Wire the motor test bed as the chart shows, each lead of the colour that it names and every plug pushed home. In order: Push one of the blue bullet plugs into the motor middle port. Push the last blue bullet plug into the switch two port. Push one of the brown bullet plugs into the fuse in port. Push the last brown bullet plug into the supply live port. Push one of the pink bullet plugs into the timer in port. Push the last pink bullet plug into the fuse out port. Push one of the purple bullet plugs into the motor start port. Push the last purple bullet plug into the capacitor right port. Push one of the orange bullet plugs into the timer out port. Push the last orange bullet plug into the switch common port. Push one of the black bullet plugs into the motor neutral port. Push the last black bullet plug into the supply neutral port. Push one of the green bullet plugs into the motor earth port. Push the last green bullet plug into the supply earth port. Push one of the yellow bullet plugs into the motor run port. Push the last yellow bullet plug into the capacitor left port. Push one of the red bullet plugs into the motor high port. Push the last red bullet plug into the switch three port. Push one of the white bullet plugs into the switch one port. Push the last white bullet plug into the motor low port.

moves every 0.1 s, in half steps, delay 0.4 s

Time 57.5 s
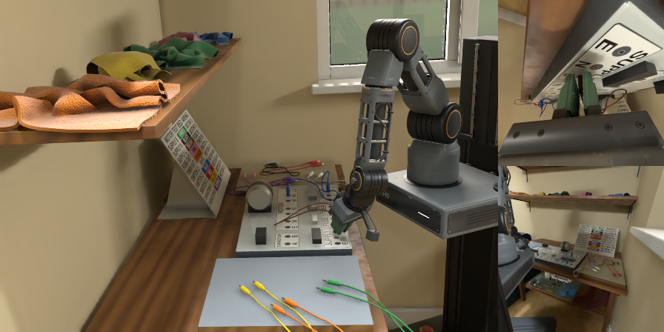C517 R551652588469583546418502442009e584529580

R512468479501498498500
R511448487502492492500
R503438504506486483500
R489444528511480478500
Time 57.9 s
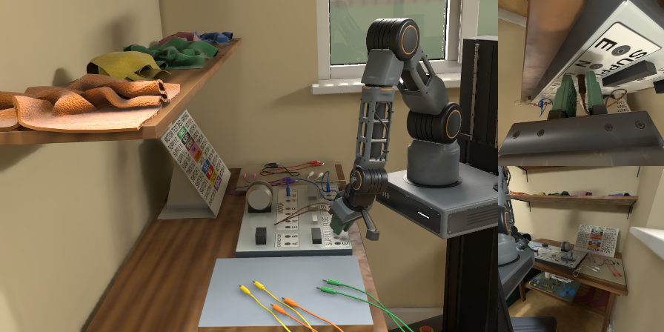C517 R551652588469583546418501442017e585529580

R476458548512476475500
R466466564512474475500
R464468569512474475500
R464472569515472474500
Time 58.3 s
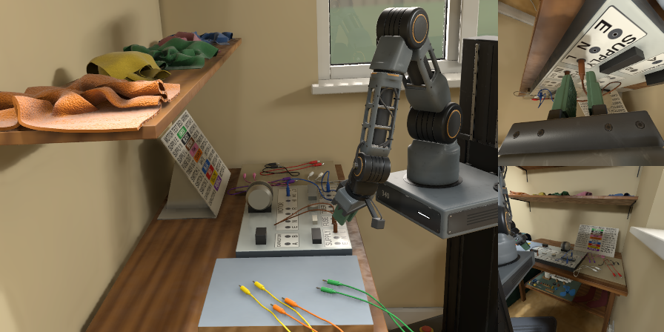C517 R553642586471584546422507438017e592522585

R463474571515472474516
R464476574512474475500
R463478575512474475500
R462480577512472475500
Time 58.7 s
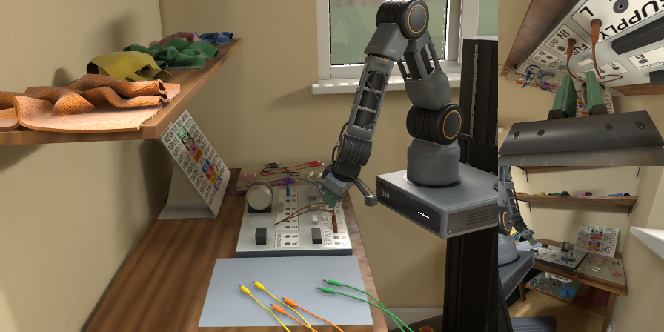C517 R547634597478585548437525427017e594518595

R462484577513472473500
R462486577511474474500
R461488579511474474500
R462488582511472472500
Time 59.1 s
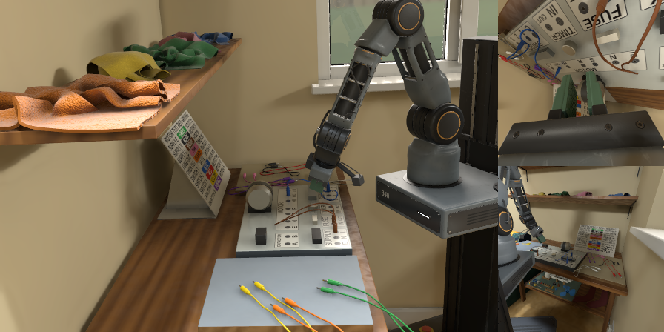C517 R540629613484584552459542419021e593517603

R462492582513472473500
R461494579512472475500
R462496582511472474500
R462496582509472473500
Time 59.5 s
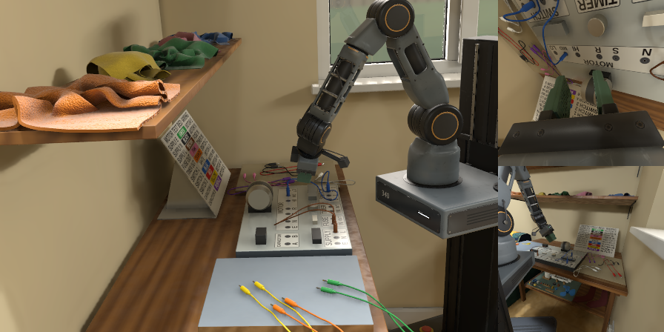C517 R532626629490582556484554417033e589518608

R462496582511472474500
R462496582511472472500
R462498582511474472500
R462498582511474474500
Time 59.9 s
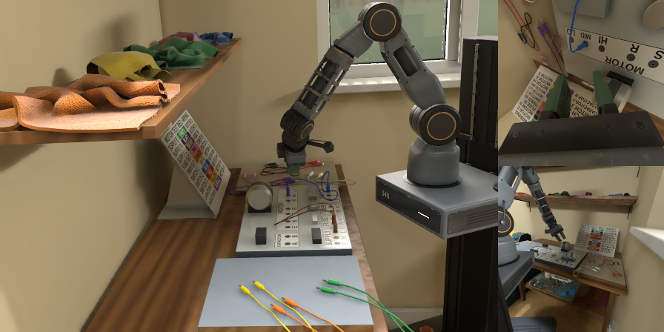C517 R525624646494580560511561421033e583521614

R462500582511472474500
R463500580509472473500
R463502580509472473500
R463502580511472474500
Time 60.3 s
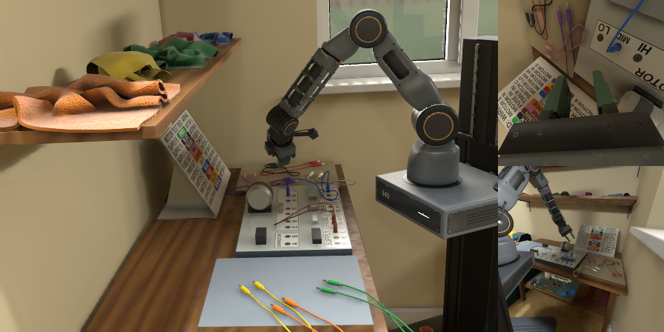C517 R517623664498576565538560430033e577525621

R465504581511472474500
R464506578511472474500
R463508580511472472500
R465512576509472473500
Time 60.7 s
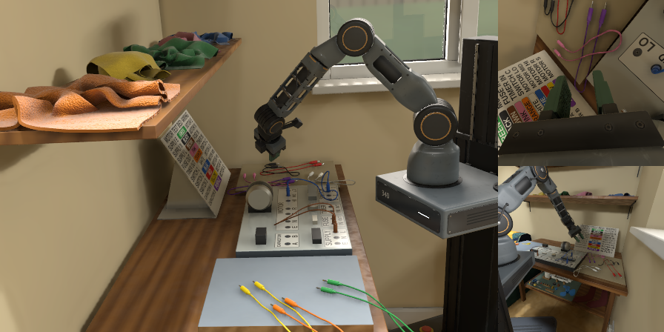C517 R510623681500572569562554443033e571531628

R465516574509472473500
R466518573511472474500
R465522570511472474500
R466526568511472474500
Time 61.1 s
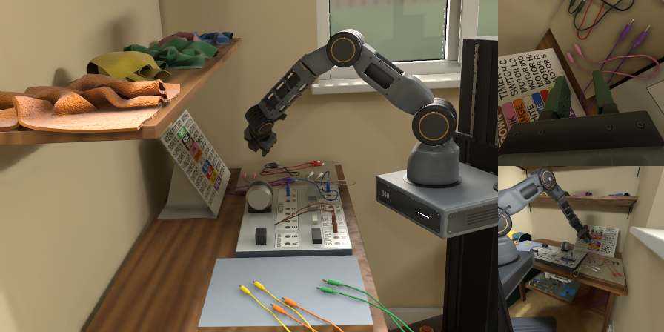C517 R503624698500567574581543461033e566539635

R465534565511472474500
R466546559512472475500
R468558551512474475500
R472568538512478477500
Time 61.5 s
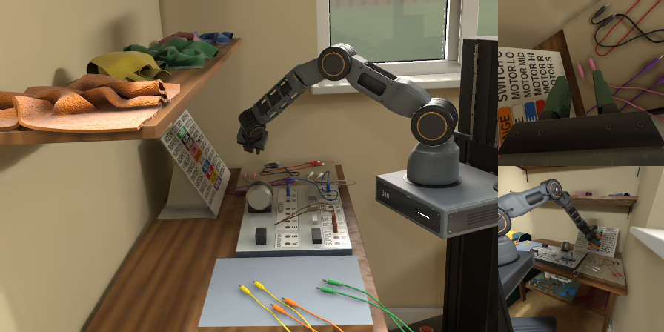C517 R496627713498563578594528480033e561550643

R480572522509482482500
R490560506507490490500
R497542496
R498522495
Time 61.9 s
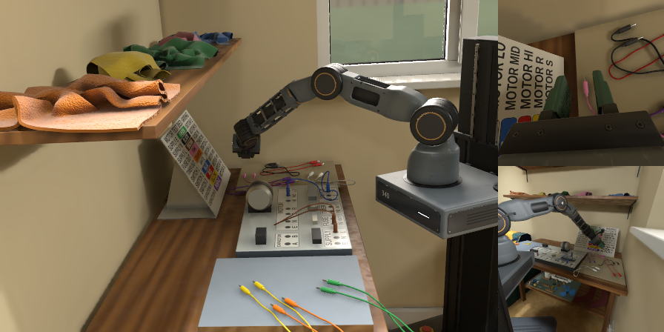C517 R490636726495558581600509499033e557565649

hold
hold
hold
R499502497500502500483
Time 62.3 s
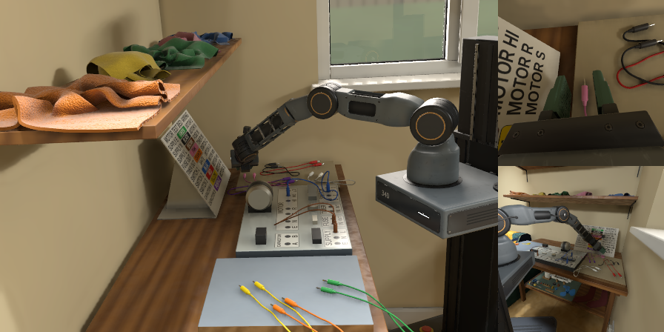C517 R488648729494554584600500507033e554578651

R500506496500504500500
R500510496500508500500
R500512496501510498500
R499512497501510498500
R499512497500510500500
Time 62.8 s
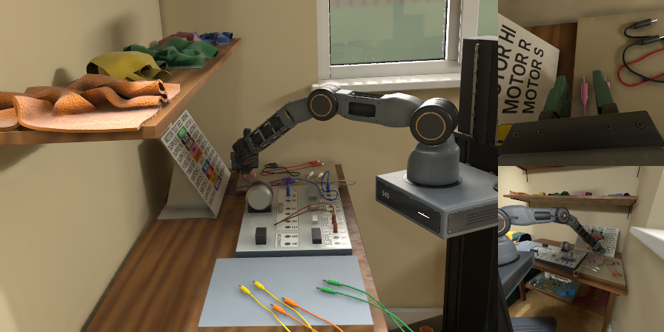C517 R488649729494554584600501507033e554579651

R501510498500508500500
R501512498
R500512500
R500512500
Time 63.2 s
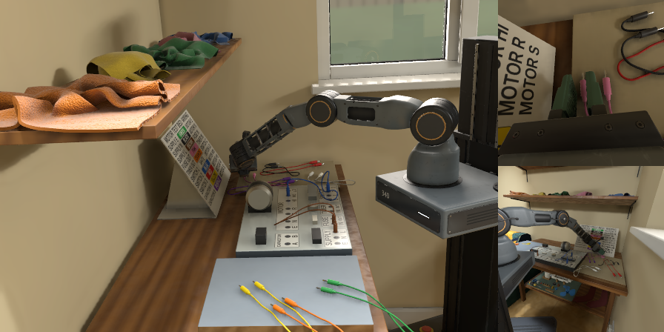C517 R488651728500554584600500501016e553584650

R500510500
R500510500
R500512500
R500500500
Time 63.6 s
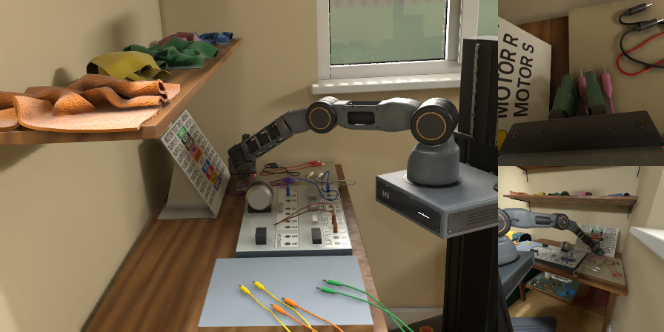C517 R488654727503554584600500497016e553588650

hold
R502500501
hold
hold
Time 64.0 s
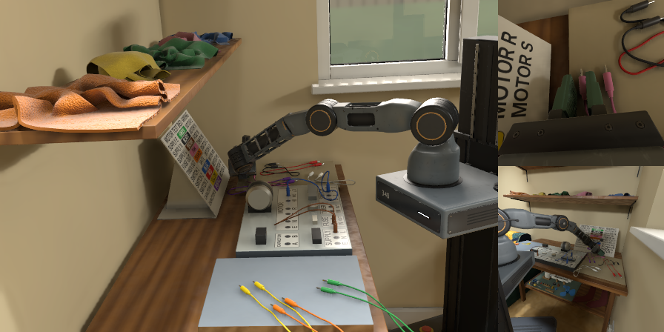C517 R487655727502554584600500497016e553590650

hold
hold
R500500500500500500483
hold
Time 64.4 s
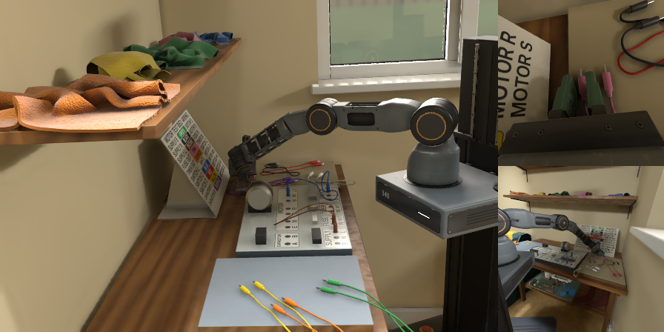C517 R488655727502554584600500497016e553589650

hold
hold
hold
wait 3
R499472502497500501500
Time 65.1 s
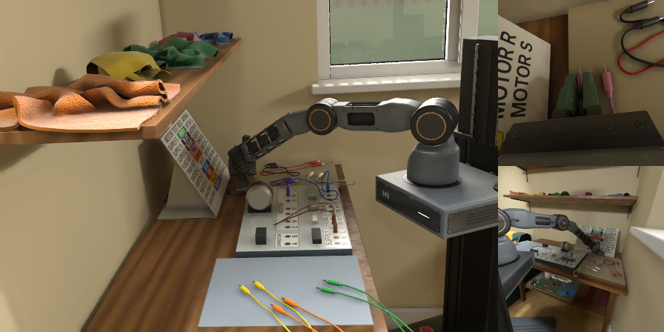C517 R488655727502554584600500497009e553589650

R500442504496500504500
R512416504489498513500
R530414497484496519500
R545422477479494525500
R554440458475494528500
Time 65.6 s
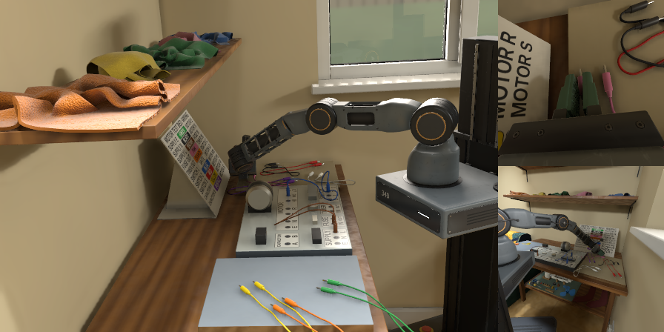C517 R488653728502555584600500497009e553588650

R557460439474494530500
R560470427472494531500
R564478420471492528500
R565480418469492527500
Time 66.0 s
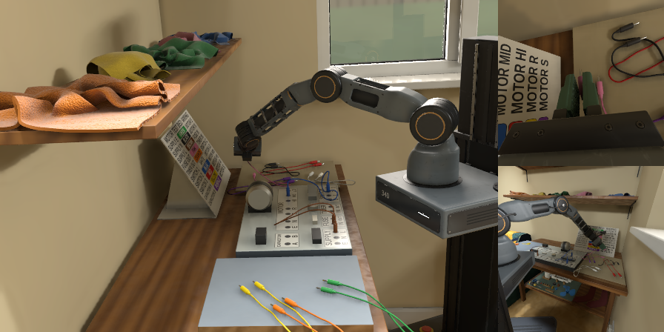C517 R493636726492562578599513500009e559561650

R564482416468494524500
R563482413466494523500
R562484410465494521500
R560486409463496517500
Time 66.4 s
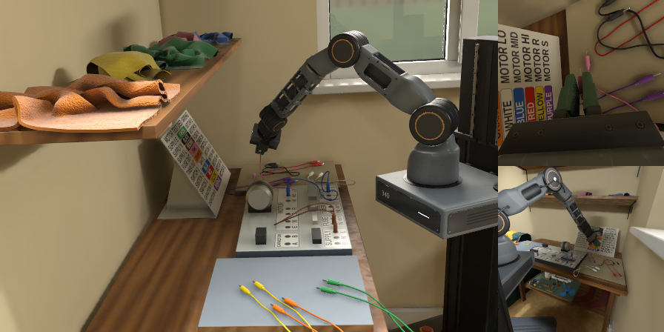C517 R505629712474572565594534501009e572538645

R558490410462496514500
R556494409460496509500
R554496409458496504500
R551498409458496499500
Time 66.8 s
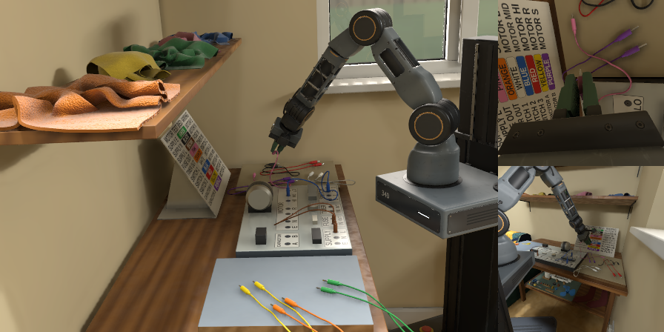C517 R518625694458578546587549495009e586524638

R550500413458498495500
R548500417459498493500
R544502419459498489500
R543504421460498487500
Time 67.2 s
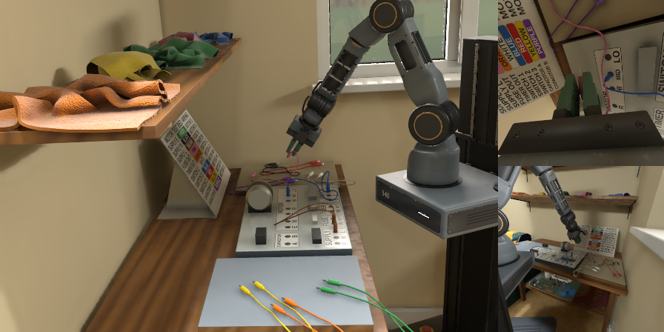C517 R529622675450584522583553483009e598517631

R541508422461498483500
R539510426462498481500
R538514427462498481500
R537520429463498480500
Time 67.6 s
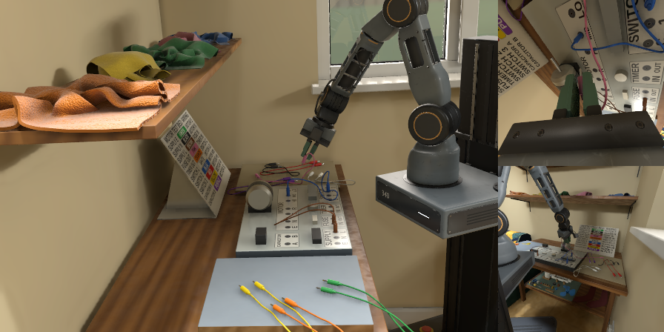C517 R539622658454589496585543470009e605513627

R536528431463498480500
R532538435465498480500
R522558455476500486500
R512572475487500491500
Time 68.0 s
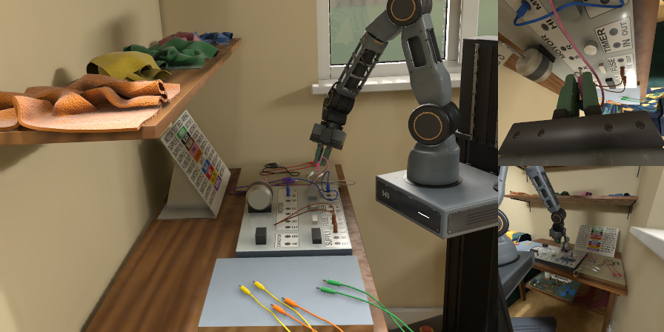C517 R547624642464589472589524462009e606513625

R504562493
R502542501
R501522503
hold
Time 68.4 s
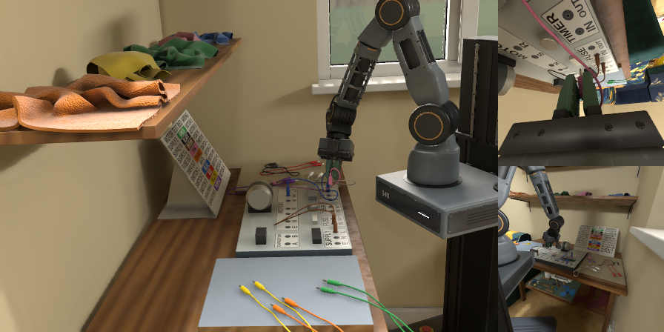C517 R554633629476584451591503459009e598516631

hold
hold
R498512504502502501500
R496526507504502502500
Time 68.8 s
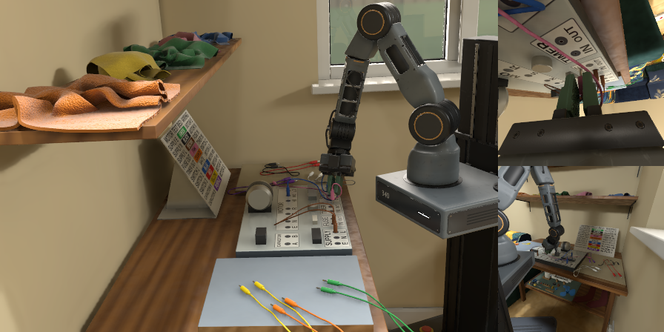C517 R554643628477583450591500459009e589522637

R497528505
R499520502
R500516500
R500514500
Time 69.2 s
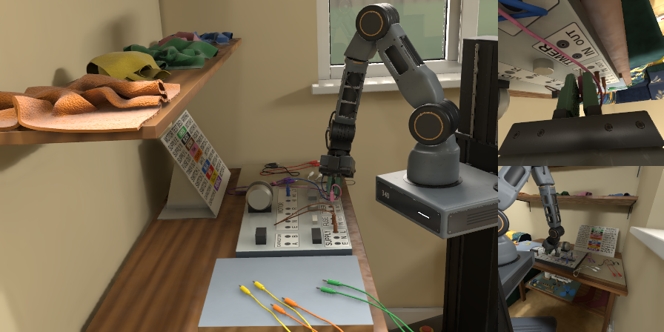C517 R554645629476584451591501459009e588522637

R500510500
hold
hold
hold
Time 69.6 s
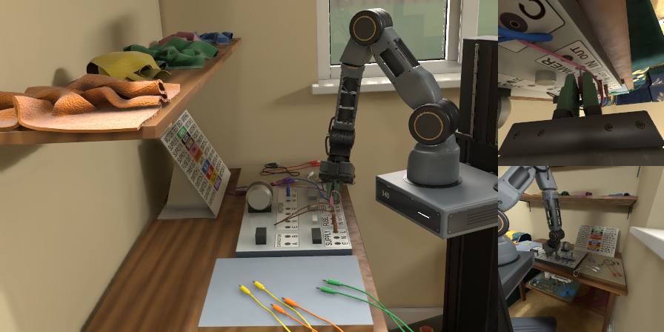C517 R554649629476584451591502459009e584525640

R500508500
R500514500
R499520502
R500520500
hold
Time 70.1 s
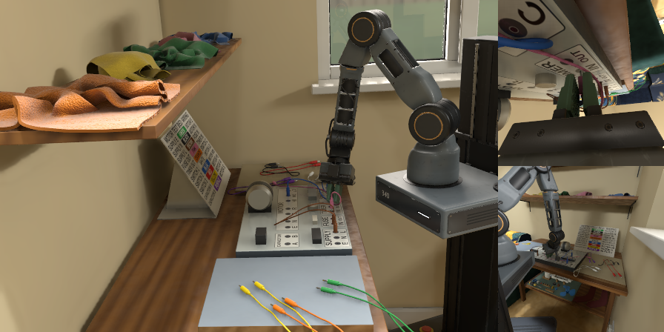C517 R554650629476584451591502459009e584526641

R500512500
R500508500
R500508500503500499500
hold
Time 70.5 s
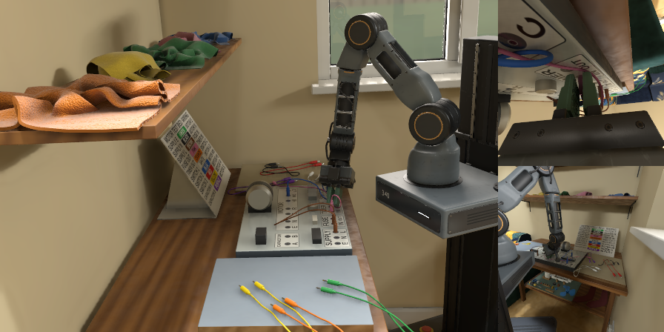C517 R554652629476583450591502459009e582528642

R500504500
R500500500503500499510
R500498500503500499509
hold
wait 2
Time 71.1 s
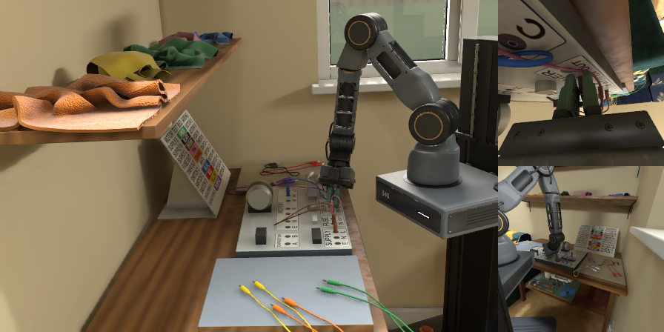C517 R554652629476584451591502459009e581528642

hold
R501496503
R508474515
R514448531503500504500
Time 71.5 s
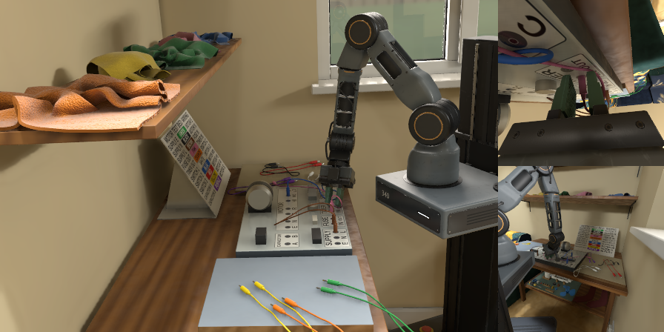C517 R554652629476584452591502459018e582528642

R508434546512500508500
R497436556523498512500
R486446560530496512500
R482456558533496514500
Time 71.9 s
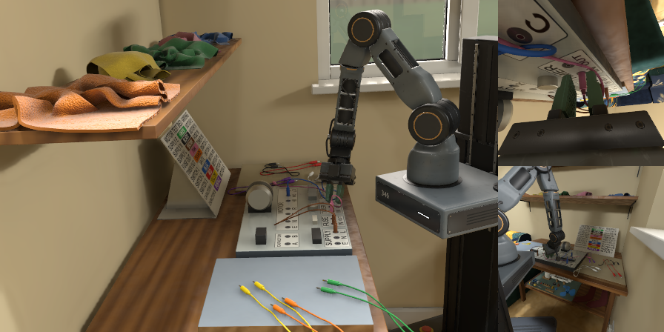C517 R555649632476584452591502458018e584526641

R479462556533496514500
R476466553534496512500
R474470552534496512500
R473474554537494511516
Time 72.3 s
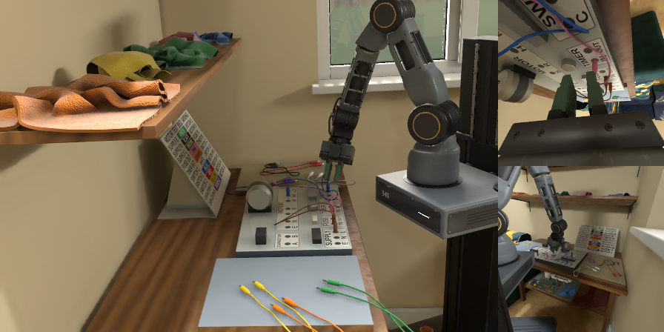C517 R554636643469589466591517461018e598517635

R475482555536494509500
R473486554536496509500
R473492556535496506500
R473494556537496503500
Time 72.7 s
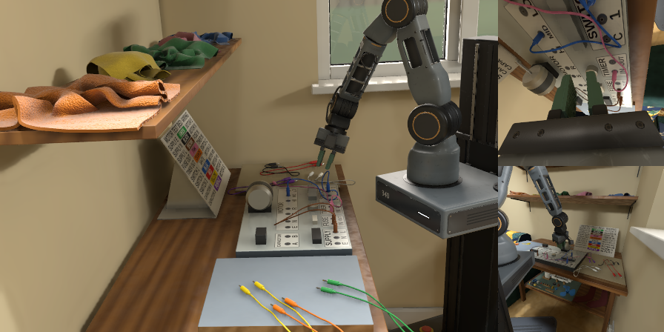C517 R549629654462592488589534471018e604514629

R470494556538496501500
R467494557538496499500
R465494557537496498500
R465494557536498495500
